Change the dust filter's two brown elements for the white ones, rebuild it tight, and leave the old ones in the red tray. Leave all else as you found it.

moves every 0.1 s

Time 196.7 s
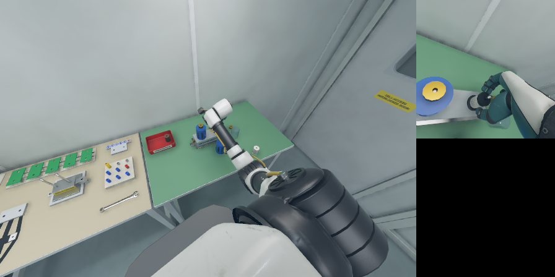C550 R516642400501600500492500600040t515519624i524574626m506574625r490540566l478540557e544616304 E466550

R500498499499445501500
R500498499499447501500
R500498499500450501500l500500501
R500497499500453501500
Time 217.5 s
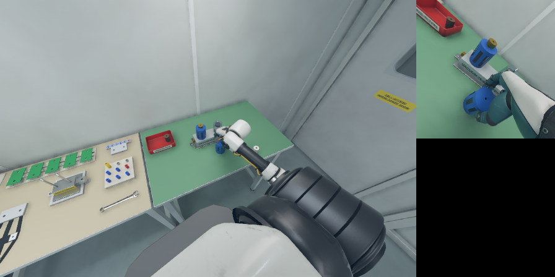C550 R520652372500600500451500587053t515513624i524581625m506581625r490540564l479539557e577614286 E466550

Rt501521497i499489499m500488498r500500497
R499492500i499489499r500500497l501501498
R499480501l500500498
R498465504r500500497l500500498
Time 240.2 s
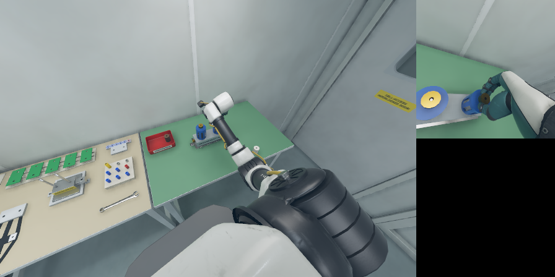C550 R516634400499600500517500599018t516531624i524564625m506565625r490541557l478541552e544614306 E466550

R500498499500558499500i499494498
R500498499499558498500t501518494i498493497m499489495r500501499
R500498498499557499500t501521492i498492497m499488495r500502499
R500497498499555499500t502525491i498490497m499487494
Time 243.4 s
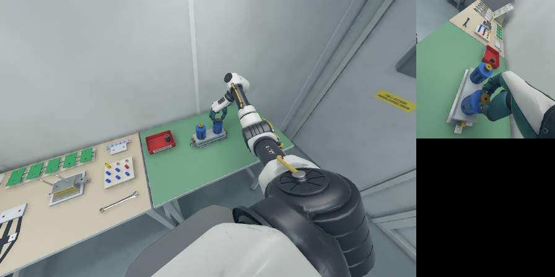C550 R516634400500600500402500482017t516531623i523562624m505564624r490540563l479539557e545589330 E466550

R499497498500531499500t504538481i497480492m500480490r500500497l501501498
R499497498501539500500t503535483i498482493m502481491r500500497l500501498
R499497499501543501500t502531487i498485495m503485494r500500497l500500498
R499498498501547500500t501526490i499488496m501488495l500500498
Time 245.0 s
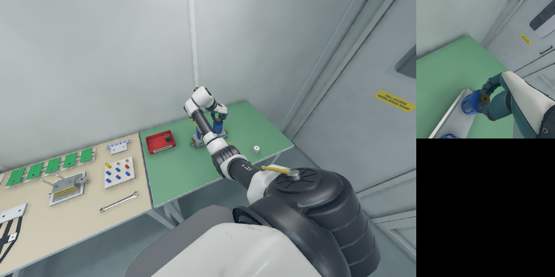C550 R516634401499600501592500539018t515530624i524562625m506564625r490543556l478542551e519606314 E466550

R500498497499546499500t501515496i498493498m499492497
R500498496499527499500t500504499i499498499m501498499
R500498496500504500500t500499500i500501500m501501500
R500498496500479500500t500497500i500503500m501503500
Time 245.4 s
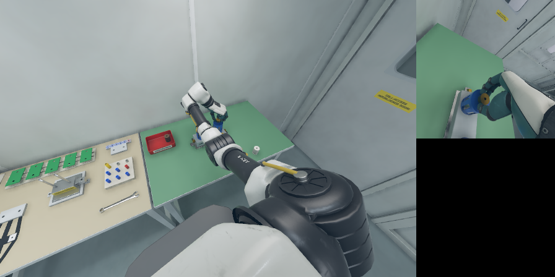C550 R516634400500600500599500513021t516528624i524564625m507566625r490543556l478542551e513597320 E466550

R500498497500460500500t500495500i500505500m500505500r500499500
R500498497500448500500t499495500i500506500m500505500r500499502l500498504
R500498498500444500500i500505500m500503500r500497504l500499503
R500499499500443500500i499502500r500498506l500498506
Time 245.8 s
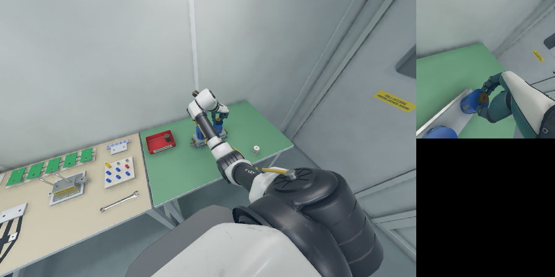C550 R516634401500600500565500576032t515523624i524571625m507571625r490541559l478540554e524610311 E466550

R499499499500443500500r500499504l501499504
R499498498500443500500l501499504
R499497498500442501500r500500502
R499497498500443501500r500500502
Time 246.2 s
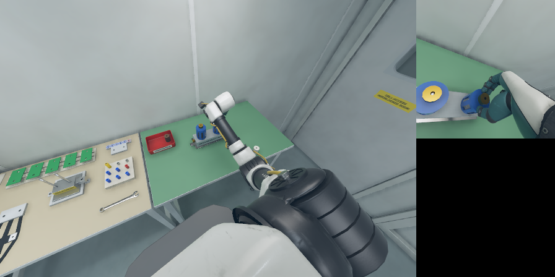C550 R516634401501600499489501599033t515523624i523570625m507571625r490540563l479539559e545614307 E466550

R500498498500444501500r500500502l500500501
R500498498500446501500r500500502
R500497499500448502500
R499496499500449502500
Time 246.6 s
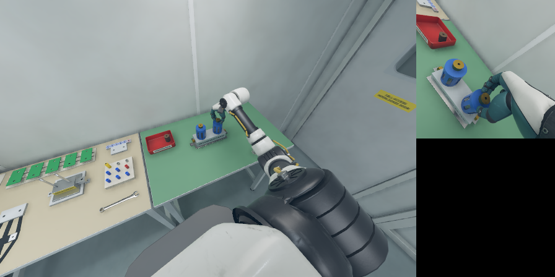C550 R516634400501600500423501564033t515523624i523570625m507571625r490540566l478539560e561605312 E466550

R499497499499450501500
R499498499499452501500t500505500i500496500m499495500
R499497500500455501500
R500497499500458501500i500496500m500495500
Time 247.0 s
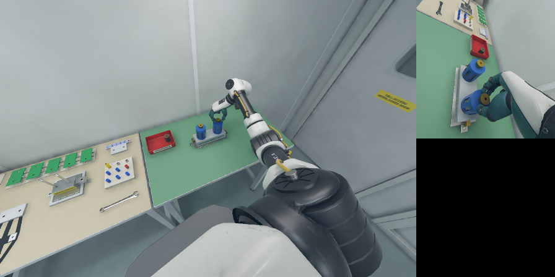C550 R516634400501600500400501502025t516527624i523567625m506567625r490540566l478539560e554596323 E466550

R499497498500467500500t500504500i500496500m500495500
R499497497500483500500t500499500i500501500m500499500
R500498498500504500500t501517495i499493498m500492497r500500499l500500499
R501498498500523500500t503536484i498485494m499485492r500500497l501500497
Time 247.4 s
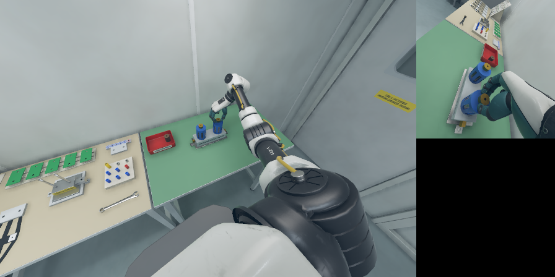C550 R516634400500600500401500488020t516529624i523564624m506564625r490540565l478539559e547590329 E466550

R500498498500536500500t505546475i497478491m499478488
R499497498501543500500t505542477i498480492r500500497l501501497
R499497498501547500500t505542478i498479492m498476488r500500497l501501497
R498497498500548500500t505538481i497482493m495479490
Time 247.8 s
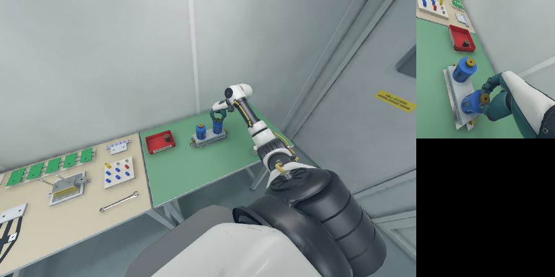C550 R516634400500600500412501548017t514531623i525561624m508565625r490540561l479540555e561600317 E466550

R498497498500549500500t506533485i496487496m496481492r500500497l500500498
R499498499501550500500t506526490i497491497m499485494l500500498
R500498499501552500500t504518494i499493498m501490496r500501497l500500498
R500498499500555500500t503514496i499495498m500491497l500501498
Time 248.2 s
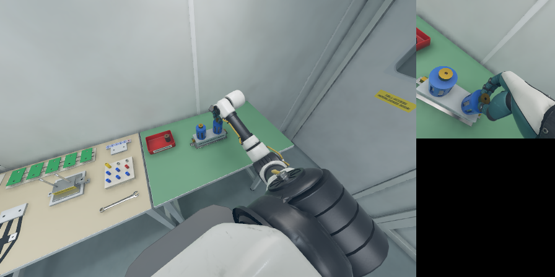C550 R516634400499600500467500594018t516531624i523563625m506565625r491540558l479540553e558610309 E466550

R499498499500557499500t502510497i500496498m500493497
R499498499500557499500t501511497i499495499m500491497r499501499l500501499
R500498498500557499500t501518494i499492498m499488495l500501499
R500498498500558499500t502527490i498487496m499484493r499502499
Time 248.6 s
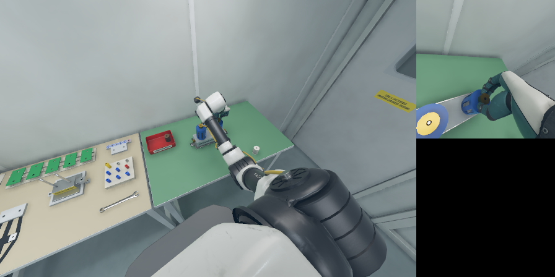C550 R516634401499600501546500589019t517531624i523564625m506565625r490542557l478541551e535614307 E466550

R500498498499557499500t502528489i498486495
R500498498499557499500i498486495m500483493
R500498498499555499500t501527490m500484493
R500498498499552499500t501524491i499488496m500486494
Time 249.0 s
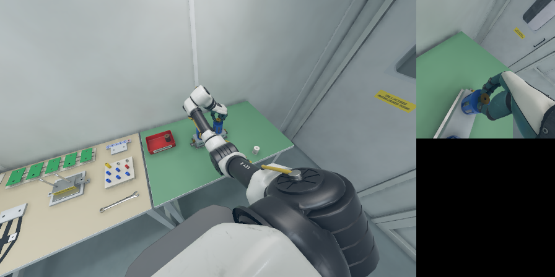C550 R516634401500600500596500529018t517531624i523563625m507564625r490543556l478542551e517604316 E466550

R500497497499535499500t500511497i499495499m499493498
Rt500500499i500501500m499500500
R500498497500488500500t500498500i499503500m499502500
R500498497500466501500t500496500i500505500m500504500
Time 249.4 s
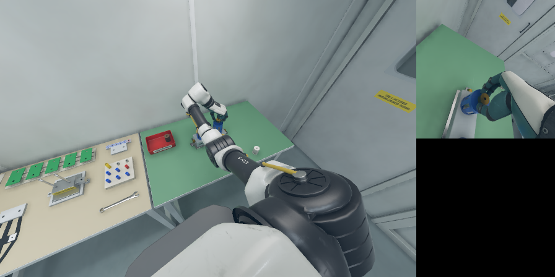C550 R516634400500600500598500521023t518528624i524566625m506566626r490543556l478542551e514598320 E466550

R500498497500452501500m500504500
R500498498500446500500t499497500
R500499499501444500500
R499499499501443500500m500501500r500499501l500499501
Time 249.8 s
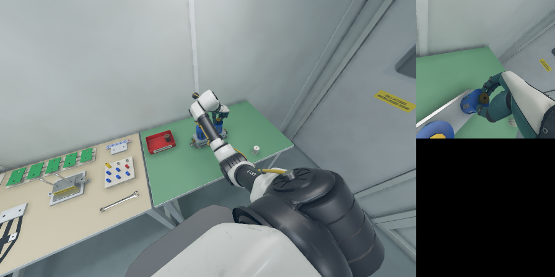C550 R516634401500600500555500583029t517525624i524569625m506569626r490543556l478542551e527612310 E466550

R499498499500443500500t499499500r500500503
R499497498500443500500t498499500i500501500r500499504l501498505
R500497498500443501500r501497504l501499504
R500498498500443501500i500501500r500498506l501498504
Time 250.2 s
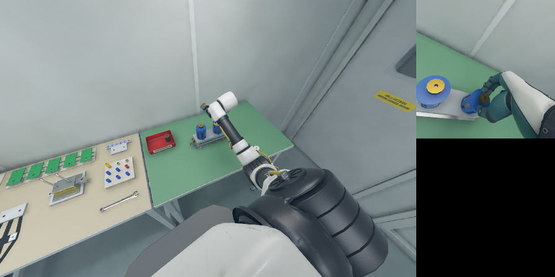C550 R516634400502600500477501597031t516524624i524569625m506570626r490540561l479540555e549613307 E466550

R499498498500444501500l500500504
R499498499499447502500l500500504
R500497500499450502500r500500502l500500502
R500496500500451501500
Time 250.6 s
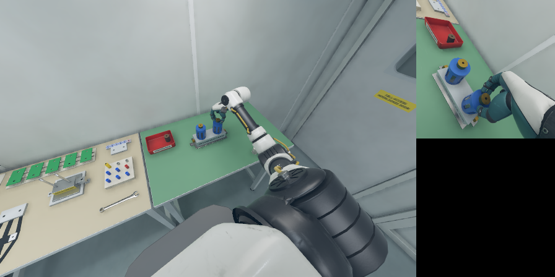C550 R516634400501600500416501555031t515524624i524570625m506570626r490540565l478539559e562604314 E466550

R500497500500451501500t500503500i500498500m500495499r500500501
R500498500499454501500t500504500i500496500m500494499
R500498499499457501500t500504500
R499497498500462501500t500504500i500496500m501500500
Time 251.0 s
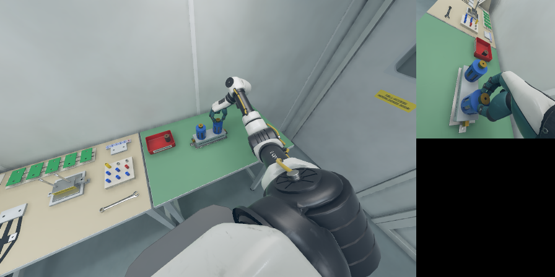C550 R516634400500600500400500493023t516527624i524566625m506566625r490540566l478539559e552594325 E466550

R499496497500475500500t499503500i500496500m500501500
R499497497500490500500t501518495i499493498m500491497r500500499l501500499
Rt503536484i497484494m499482492r500500497l501501498
Rt505546475i497479491m499477489l501500497
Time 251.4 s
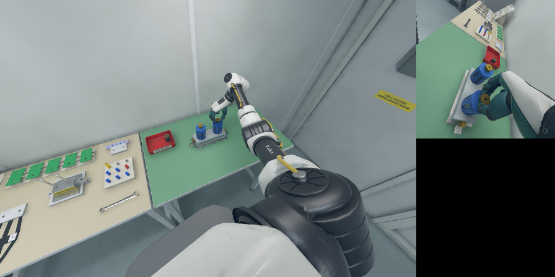C550 R516634400500600500402500478018t517530624i523562624m506564625r490540564l479539558e545589330 E466550

R499497499t504540479i498482492m499480490r500500497l501500497
Rt503538481i497482493r500500497l501500498
Rt503535484i496485495m496481492r500500497l500500498
R499497499501509499500t502528489i497489497m498485494r500500497l500500498
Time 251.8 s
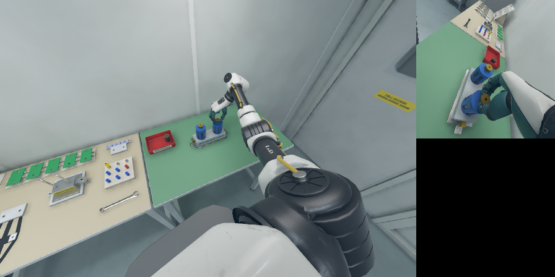C550 R516634400500600500402500479017t517531624i523562625m505563625r490540561l479539555e545589330 E466550

R499497499501524499500t501520493i499492498m500489496r500501497l500500498
R499497499501536500500t499515495i500495498m501492497r500501497l500501498
R499497499500542501500t498511497i500497499m501494498l500501498
R499498499500546501500t498505499i500500499m500497499r500501498
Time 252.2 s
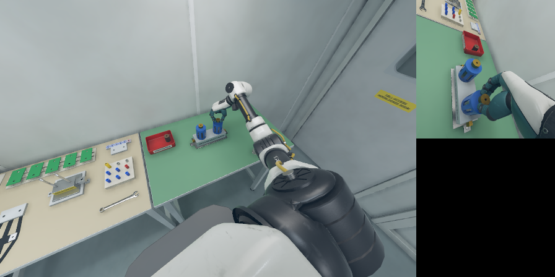C550 R516634400500600499405501531019t516529624i524563625m507564625r490541557l478540552e557598321 E466550

R499498499501548500500t499507499i500499500m500496499l500501499
R499498498501549500500t500511497i499497499m499494498r500502499
R499498498500550500500t501518494i499493498m499490496l500501500
R499498499500552500500t502521493i499491498m499488495
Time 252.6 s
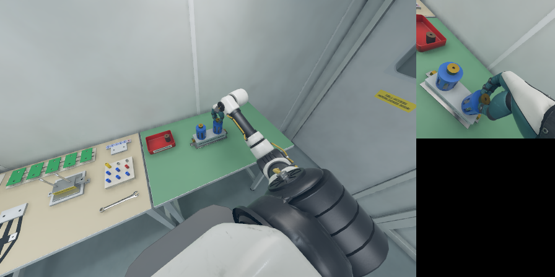C550 R516634400500600500447500585019t515530624i524563625m506565626r490542556l478541551e561607311 E466550

R500498499500555499500i499491497m500486494l500501500
R500498499500557499500
R500498499500557499500t501519494i498492497m500487495
R500498498500557499500t501518494i498493498
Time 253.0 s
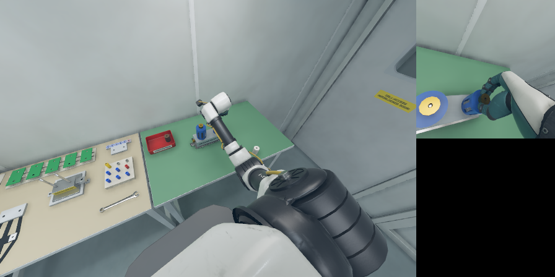C550 R516634401499600500525500597018t515530624i524562625m507565626r490543556l478542551e542615307 E466550

R501498498500558499500t501517494m499488495
R501498498499557499500t501516495
R501498498499557499500t501514496i499494498m499489496
R500498497499554499500t501515495
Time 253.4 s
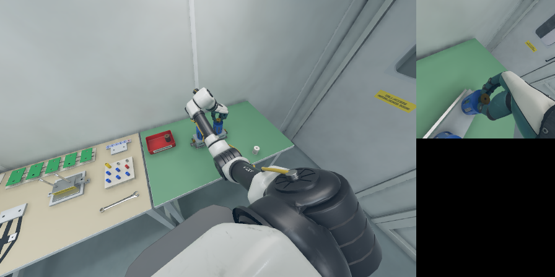C550 R516634401500600501588500548019t516530624i524563625m507565625r490543556l478542551e521608313 E466550

R500498497499552499500t501516495
R500498496499537500500t500508498i499497499m499495498
Rt499500500i499500500m500501500
R500498496499491500500t499497500i500502500m500502500
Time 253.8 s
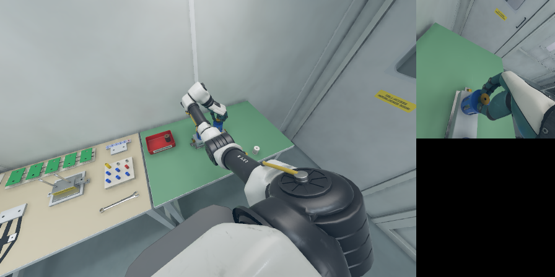C550 R516634400500600500600500509021t517529625i524564625m507566626r490543556l478542551e513596321 E466550

R500498496499468500500t499496500i500504500m500504500
R500498497500453500500t499494500i500506500m500505500r500499502l500499502
R500499498500447500500i500506500r500497503l500499503
R500499498500445500500t499498500m500502500r500498506l501498505
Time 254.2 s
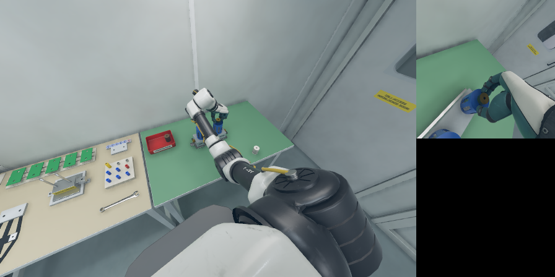C550 R516634401500600500573500568033t516523625i524571625m507571626r490540559l478541554e522609313 E466550

R500499499500443500500i500500501r500499504l500499503
R500498499500442500500r500500503l500500503
R499498498500442500500i500499500r500500502l500500502
R499498498500442501500r500500502
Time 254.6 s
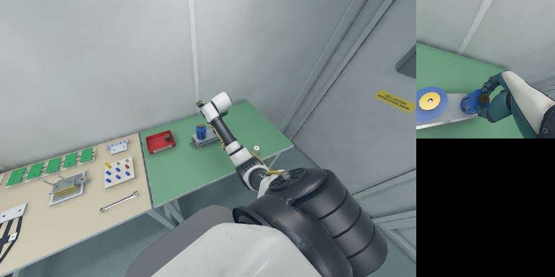C550 R516634400502600500500500600032t515523624i524570626m506571626r490540563l478540557e542615307 E466550

R499498498500443501500r500500502
R500498498499444501500r500500502l501500501
R500498498499447501500
R500497499499450502500r500500501
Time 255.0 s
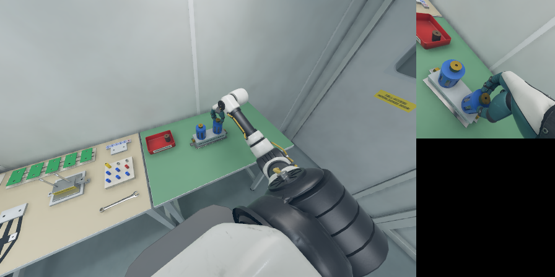C550 R516634400502600500429501570033t515523624i524571625m506571626r490540565l479540559e560606311 E466550

R500497500499451502500l500499501
R500497500499451501500t500503500i500498500m500497500
R500498500500453501500t500505500i500495500m500494500
R499498499500456501500t500505500
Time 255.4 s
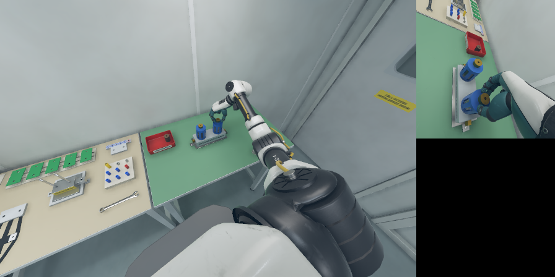C550 R516634400501600500400501510026t515527625i524567625m506567626r490540566l479539559e556597322 E466550

R499497498500460501500t500505500i500495500m500495500
R499496497499475500500t500504499i500499500m500497499
R499497498500493500500t501521493i499491497m499490495r500501498l500500498
R500498498500514499500t503536484i498484494m499483492r500500497l501500497
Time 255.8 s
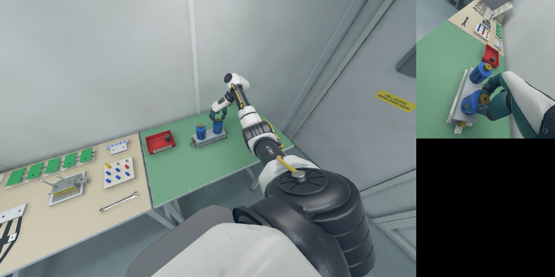C550 R516634400500600500401500483019t517529624i524563625m506564625r490540565l478539558e546590329 E466550

R500497498501530499500t503538482i498484494m499483492
R499497498501540500500i497484494m499482492r500500497l501501497
R499497498501545501500t503535484r500500497
R499497498500547501500t502530487i497487495m500484493l500500498
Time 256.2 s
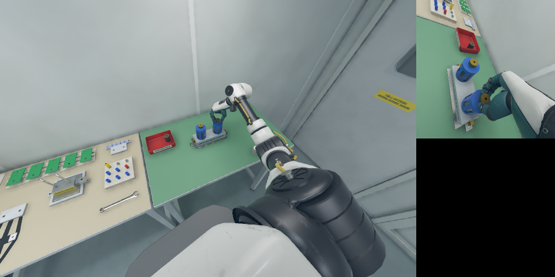C550 R516634400500600500408500540017t516531624i523563624m505564625r491540561l479540555e559599319 E466550

R498497499500549500500t501526489i498488496m501486494r500500497l500500498
R499497499500550500500t501522492i499491497m500488495l500500498
R499497499501551500500t501519494i499492498m500489496r500501497l500501498
R499497499501554500500t501517495i499494499m499490497l500501498
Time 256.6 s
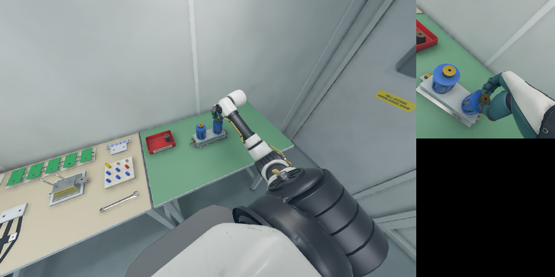C550 R516634400500600500458500591019t515530624i523563625m506565626r491541558l479540552e559609309 E466550

R500498499500556499500t501516495r499501498
R500498499500557499500t502514496i499495499m499491497r499501499l500501499
R500498499500557499500t501512497m500492497
R501498499499557499500r500502499
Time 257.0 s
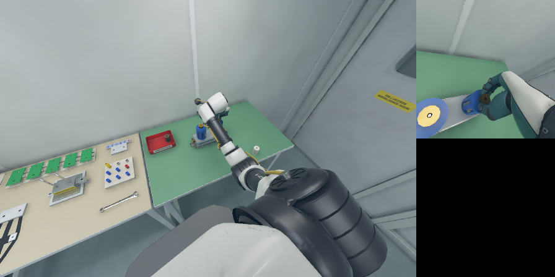C550 R516634401499600501537500593019t515530624i524563625m506565626r490542556l478542551e538615307 E466550

R501498498499557499500i499495498
R500498498499557499500
R500498497500555499500t501511497i499496499
R501498497500552499500t501512497
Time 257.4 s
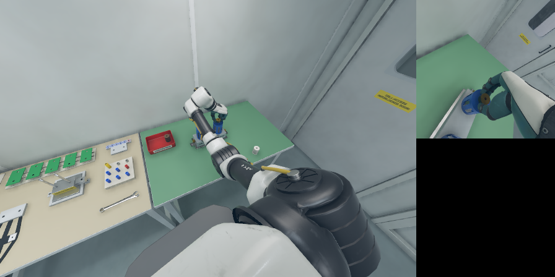C550 R516634401500600501593500538020t516530624i524564625m506565626r490543556l478542551e519606314 E466550

R501498497499545499500t500508498i499497499m500494498
R500497497499525500500t499502500i500499500m500499500
R500498496499502500500t499499500i500501500m500502500
R500498496499476500500t500497500i500503500m500504500
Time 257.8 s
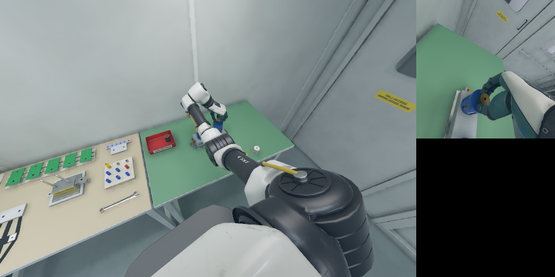C550 R516634400500600500599500514023t516528625i524565626m506567626r490543556l478542551e513597320 E466550

R500499497499458500500t500494499i500506499m500506499r500499501l500500501
R500499497500448500500t499494499i500506499m500504499r500498504
R500499498500445500500t500497500i500505500l501498505
R500499499500444500500i500501501r500499507l500499503
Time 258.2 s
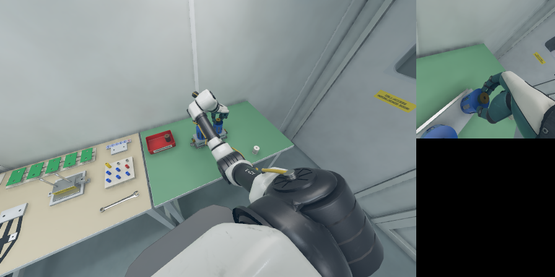C550 R516634401501600500564500577034t515523624i524572625m506571625r490541560l479540554e524611311 E466550

R500498499500443501500m500499500l501498505
R500498499500442501500r500500504l500499504
R499498498500443501500i500499500r500500502
R499498498500443501500r500500502l500500502
